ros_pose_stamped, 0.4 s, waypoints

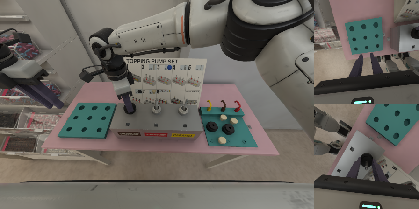R 432 128 140, 0 0 -100, 91 41 0, 41. L 385 384 207, 0 0 -100, -3 -100 0, 28. Base. Head 0 52. Camera 145 0 515, 61 0 -79, 0 -100 0
right_pose: {position: {x: 0.4316, y: 0.1279, z: 0.1395}, orientation: {x: 0.542, y: 0.840, z: -0.001, w: 0.002}}
right_gripper: {position: 0.0412}
left_pose: {position: {x: 0.3846, y: 0.3839, z: 0.2069}, orientation: {x: 1.000, y: -0.013, z: 0.002, w: 0.000}}
left_gripper: {position: 0.0276}
base: {forward: 0.0000, left: 0.0000, turn_left: 0.000}
head: {pan: 0.001, tilt: 0.909}

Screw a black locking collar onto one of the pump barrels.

right_gripper: {position: 0.0632}
left_pose: {position: {x: 0.3850, y: 0.3840, z: 0.2066}, orientation: {x: 1.000, y: -0.013, z: 0.001, w: 0.000}}
head: {pan: 0.002, tilt: 0.909}
